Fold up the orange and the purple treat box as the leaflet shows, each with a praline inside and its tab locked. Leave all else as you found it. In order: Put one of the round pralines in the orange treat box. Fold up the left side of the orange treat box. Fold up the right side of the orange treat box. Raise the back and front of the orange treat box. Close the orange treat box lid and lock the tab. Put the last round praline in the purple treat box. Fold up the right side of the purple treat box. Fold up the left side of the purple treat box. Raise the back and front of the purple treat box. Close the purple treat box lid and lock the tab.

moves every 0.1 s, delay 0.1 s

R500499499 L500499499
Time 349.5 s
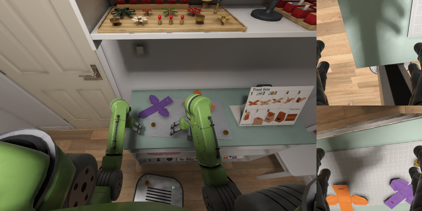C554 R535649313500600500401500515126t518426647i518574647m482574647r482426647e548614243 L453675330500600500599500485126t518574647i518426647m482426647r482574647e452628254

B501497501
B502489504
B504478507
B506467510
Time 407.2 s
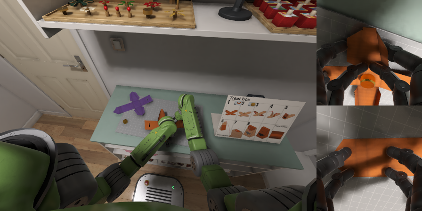C554 R538689350500600500401500488050t519467647i518533647m482533646r482467646e546630273 L509687326498597522401500489046t518523646i518461647m482492647r482508647e457630257

Ri500499500 L499499499495500500500t500508501
Rt501500501 L500498500487500499500t500498500i500504500r500500499
L500497501482500498500t500493499i500505500
Rm500501500r500500501 L500497501481500497500t500492499i500506499
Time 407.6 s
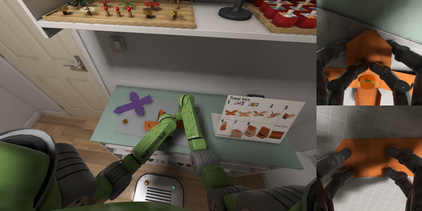C554 R538689350500600500401500488050t518467646i518533646m482533646r482467646e546630273 L508687326498599514401500489053t518534648i518466647m482492647r482508647e459629260

L500497500480500497500t500488497
L499498500480500498500t500488497i500505499
Rr500499501 L499498501481500498500t500488497m500499501r500500501e513489531
L499499501481500498500t500494498i500505499
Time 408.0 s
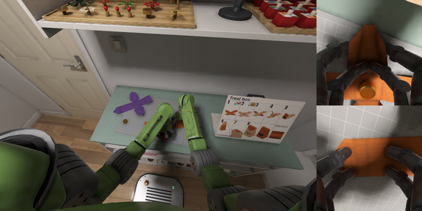C554 R538689349500600500401500488050t519467647i518533646m482533646r482468647e546630273 L508686326502599485401500489038t518523646i518469646m482492646r482508646e465624271

Rr500498501 L499500500486500499500t500504501
Ri500500501 Lt500509501i500505499r500502501
L500502497498500500500t499511502r500504502
Lt499509501r500505502
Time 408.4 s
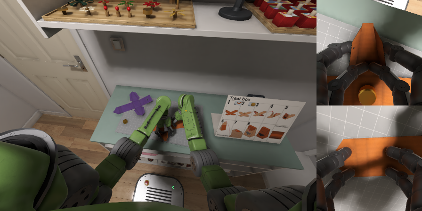C554 R538689349500600501401500488049t519467647i518533646m482533646r482468647e546630272 L508685326504594467401500488039t519526647i518471646m482492646r482507646e468620280

Rr500497500 Lt499503500i500504499r500505502
Lt500496499r500505502
Ri500501500 Lt501493499i500499500m500504500r500496500
L500500500t501497499i500502500m500503499r500496499
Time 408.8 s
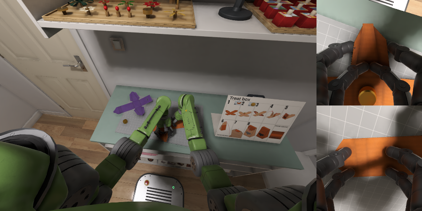C554 R538689349500600500401500488049t519467647i518532647m482533646r482468647e546630272 L508685326504594467401500488046t518533647i518472646m482492647r482508647e468620280

Rr500497501 L500499500501500500500t500495498i500510498m500510495r500490495
L500498499503500500500t500492497i500518495m500514492r500484491
Ri500502501 L500498498506500500500t500490498i500518495m500515492
L500499498510500501500t500491498i500516495m500517492r500483492
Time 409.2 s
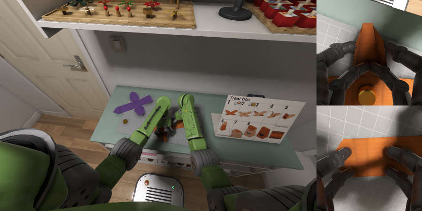C554 R538689349500600500401500488049t519467647i518532646m482533646r482467646e546630272 L508685326503595469401500489037t518528646i518475646m482495646r482506646e468620279

Rt499500499 L500499497512500502500t500493499i500515496r500482492
L500499497513500502500i500515495m500517492
L500500497513500501500t500496499m500518492r500480491
Rr500496501 L500500497511500501500t500496499i500512496r500479491
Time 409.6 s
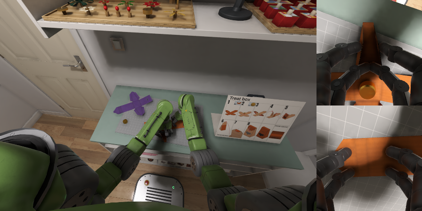C554 R538689349500600500401500488049t518467646i518532647m482533646r482468647e546630272 L508685326502599485401500488022t518520644i518483644m482496646r482506647e465623271

Rt501500501 L500501497509501501500t500495499i500506499m500518492r500480491
L501501498508501501500t500501501i500497502m500512496r500487495
Ri500503500 L500502498507500501500
L500501498507500501500t500500501i500499501m500514495r500485495
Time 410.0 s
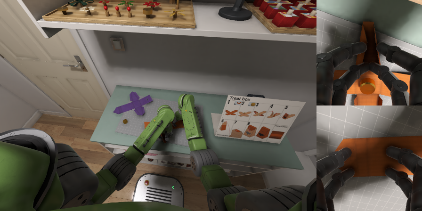C554 R538689350500600500401500488049t519467647i518532647m482533646r482467647e546630273 L508685325500600499401500489014t518518644i518488643m482495647r482506648e462626264

L500501498506500501500t500497500i500502500m500515494r500484494
Lt500496499i500505499m500517493r500482493
Ri500502501 Lt500495498i500507498m500518491r500481491
Lt500494498i500508498m500519490r500480490
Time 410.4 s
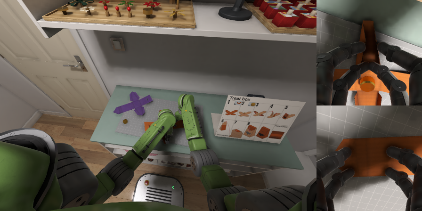C554 R538689350500600501401500488050t519467647i518533646m482533646r482467647e546630273 L508686325499600507401500489015t518518645i518487644m482495649r482506649e460628261

hold
Lt500497499i500504499m500518491r500481490
Rr500496500 L500500499t500497499i500501500r500481491
L500500499502500500500
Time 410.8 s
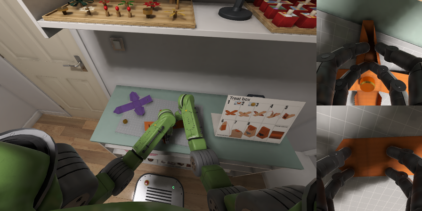C554 R538689350500600501401500488050t519467647i518533647m482533646r482467647e546630273 L508686325499600507401500489006t518515644i518493643m482495649r482505649e460628261

L500500498505500500500
L500500498506500501500
Lt500499500i500499500m500516492r500483492
L501500499502500500500t500500501i500497501m500514493r500485493
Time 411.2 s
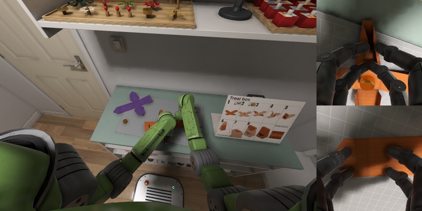C554 R538689350500600500401500488050t519467647i518533647m482533646r482465646e546630273 L508686325498599513401500489006t518514644i518493643m482495649r482506649e459629259

Rt499500499r500499501
hold
Li500501500
Rr500500501 Lt500499499
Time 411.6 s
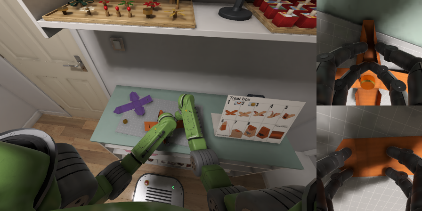C554 R538689350500600500401500488050t518467646i518533647m482533646r482465647e546630273 L509686324498599514401500489009t518515645i518490644m482495649r482506649e458629258

Lt500499501i500505501m500507496r500493496
Lt500491502i500507500m500496499r500504499
Li500507500
Rr500501500 Li500507500m500498498r500502498
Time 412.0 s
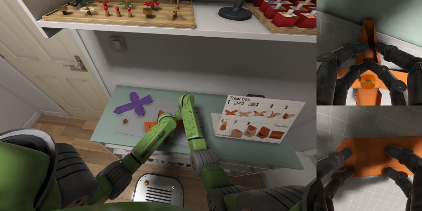C554 R538689350500600501401500488050t518467646i518533647m482533646r482466647e546630273 L509686325499599514401500489006t518514647i518492645m482494648r482507648e458629258

Lm500500499
Li500502501
Li500497502
Li500492502
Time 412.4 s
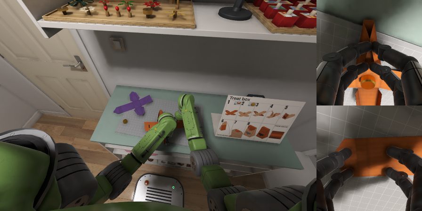C554 R538689350500600500401500488050t518467646i518534647m482533646r482466647e546630273 L509686325498599514401500489000t518508648i518497646m482492647r482508646e458629258

Rr500501500 Li500492501
Ri500501500r500502500 Li500493499
Rt501500501 Li500494499
Li500498498
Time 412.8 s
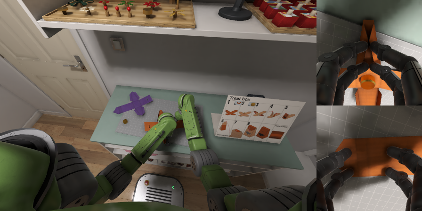C554 R538689350500600500401500488050t518467646i518534647m482533646r482466647e546630273 L509686324498599514401500489002t518508648i518489647m482492647r482508646e458629258

Li500502499
Ri500500501r500502500 Li500508499
Li500507501
Rr500503500 Li500507501
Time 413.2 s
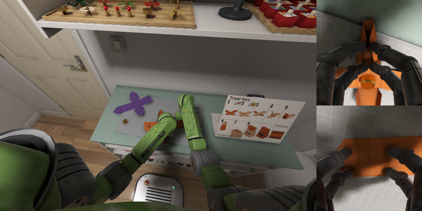C554 R538689350500600501401500488051t519467647i518534646m482533646r482466647e546630273 L509686324498599514401500489003t518508648i518488646m482492647r482508646e458629258

Lt500499500i500506500
L500499499501500500500i500501499
L500498499503500500500t500500499i500498499
L500498499506500501500t500501500i500496499m500499500r500501500
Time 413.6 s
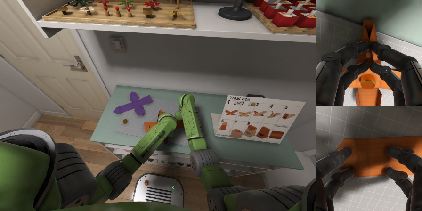C554 R538689350500600500401500488050t519467647i518534647m482533646r482466647e546630273 L509686324498599515401500489000t518508648i518493647m482492647r482508646e458629258

L499498498508500501500t500502500i500496500m500498500r500502500
L500495498504500500500t500503500i500496500m500496500r500503500
Ri500499500 L500493499496500500500t500504500i500495500m500495500r500505500
L500491497490499499500t500511499i500490500m500490500r500510500
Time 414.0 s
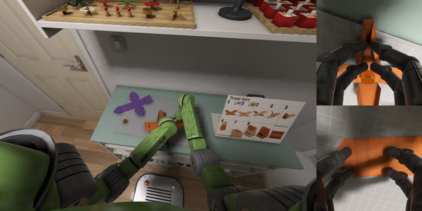C554 R538689350500600500401500488050t519467647i518533647m482533646r482467647e546630273 L509684324498597522401500489005t518510648i518489647m482491647r482510646e456629256

L501489493486499498500t500514499i500486500m500486500r500514500
L501491489486500498500t500516499i500482500m500483500r500518500
L502494487488501499500t500514499i500484500m500484500r500516500
L502497485489500499500i500490500m500490500r500510500
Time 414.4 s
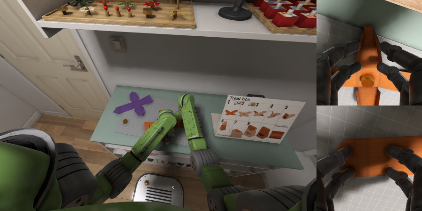C554 R538689350500600500401500488050t519467647i518533647m482533646r482467647e546630273 L509681322500600507401501488028t518522647i518478647m482480647r482520646e459626260

L501498485489500499500t500504500i500497500
L501500490492500499500
L500503496
L500506499499500500500
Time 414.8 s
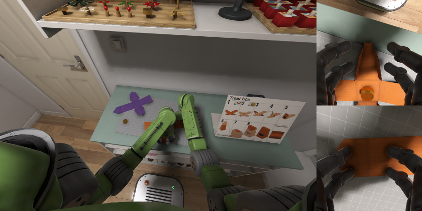C554 R538689350500600500401500488050t519467647i518533647m482533646r482467647e546630273 L510680315501600491401500488050t518533647i518467647m482468647r482533646e460623261

L500508499
L500510499
L500513500
L500513500
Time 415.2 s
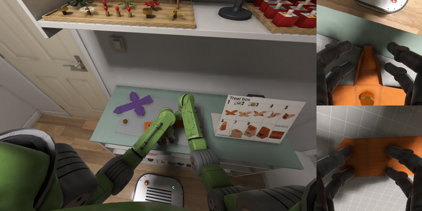C554 R538689350500600500401500488050t519467647i518533647m482533646r482467647e546630273 L510683315501599490401500488050t518533647i518467647m482467647r482533646e460624262

L500511499
L499507499
hold
Ri500498500
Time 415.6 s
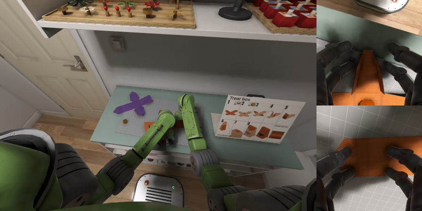C554 R538689350500600500401500488050t519467647i518533647m482533646r482467647e546630273 L510688315501599490401500489050t518533647i518467647m482467647r482533646e460626262

hold
Lt500499500i500501500m500501500r500499500
L500500500t500495500i500505500m500505500r500495500
Lt500495500
Lt500495500i500505500m500505500r500495500
Ri500498501 Lt500495500i500505500m500505500r500495500
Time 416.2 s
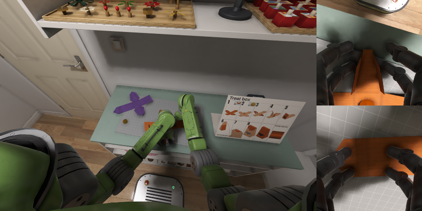C554 R538689350500600500401500488050t519467647i518533646m482533646r482467647e546630273 L510688315501599490401500488043t518529647i518470647m482471647r482530647e460626262

Lt500495500i500505500m500505500r500495500
Lt500495500i500505500m500505500r500495500
Lt500495500i500505500m500505500r500495500
Lt500495500i500505500m500500499r500495500
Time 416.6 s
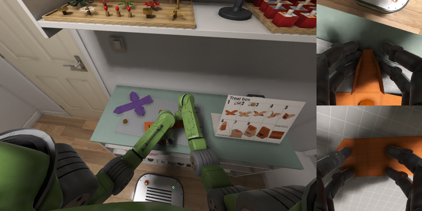C554 R538689350500600500401500488049t519467647i518533647m482533646r482468647e546630273 L510688315501599490401500488032t518523647i518476647m482475647r482524646e460626262

Ri500499500 Lt500495500i500505500m500499500r500495500
Rr500501499 Lt500495500i500505500r500499500
Re500500499 L500497500501500500500t500495500i500505500r500501500e500503500
L500493500502500500500t500495500i500505500
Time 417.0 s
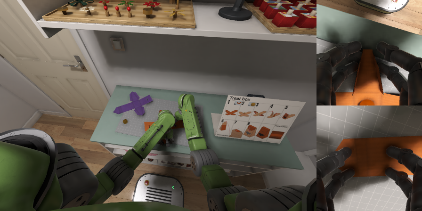C554 R538689350500600500401500488050t519467647i518533647m482533646r482468646e546630273 L510688315501599490401500488020t518517647i518481647m482475647r482520647e460626262

Rr500499500 L500487502502500500500t500495500i500505500
Rt499500500r500498501 L499482505502500501500t500495500i500505500
L499479511503500501500t500495500i500505500
Rt499500499 L498478516504500500500t500495500i500505500
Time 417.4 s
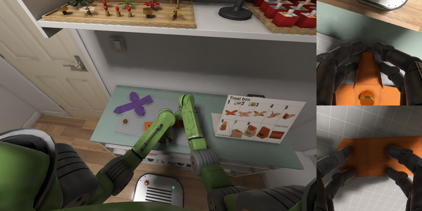C554 R538689349500600500401500488050t519467647i518533647m482533646r482468646e546630273 L509683316501600493401500489008t518511647i518487647m482475647r482522647e460625261

L498480521504500500500t500495500i500505500
L498483525505500501500i500506500
L497488528t500498499i500503499m500504499r500496499
L496494528t500494497i500508496m500510497r500490497
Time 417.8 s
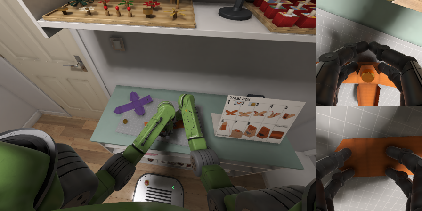C554 R538689350500600500401500488049t518467646i518533647m482533646r482467646e546630273 L509675326501600499401500489000t518506647i518492647m482475647r482522647e462623265

L496499527t500496498i500506497m500507498r500493498
Ri500500501 L497503524
L498504519
L499504512
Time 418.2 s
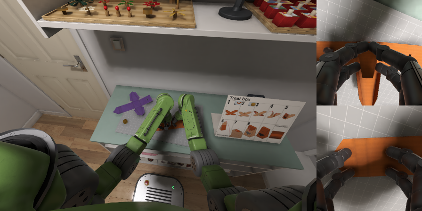C554 R538689349500600500401500488049t518467646i518533647m482533646r482467646e546630273 L507674337500600499401500489000t518505646i518493647m482479646r482518646e466621273

Rt501500501r500499501 L499503506
Ri500501500 L499501503i500505498
Li500504498
hold
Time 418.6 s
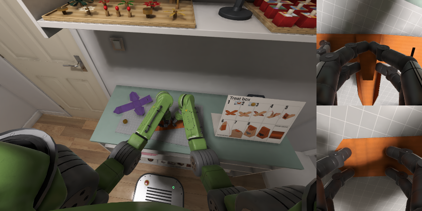C554 R538689349500600500401500488049t518467647i518532647m482533646r482468647e546630272 L506676341500600500401500489000t518505647i518493647m482480645r482517645e467622276

Rr500498500
hold
Lt500497499
hold
Rr500498501 L500501501
L500502503t500498498
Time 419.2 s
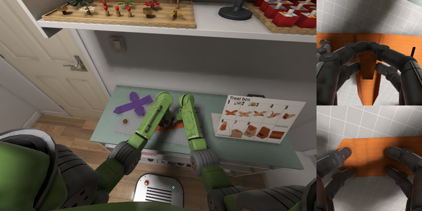C554 R538689349500600500401500488050t519467647i518533646m482533646r482467646e546630272 L506676341500600500401500489000t518505647i518492647m482480645r482517645e467622276

Rr500497501 L500503505
Rm500499501 L499503504i500504498
Rt499500499i500501501 L499502502
L499501501
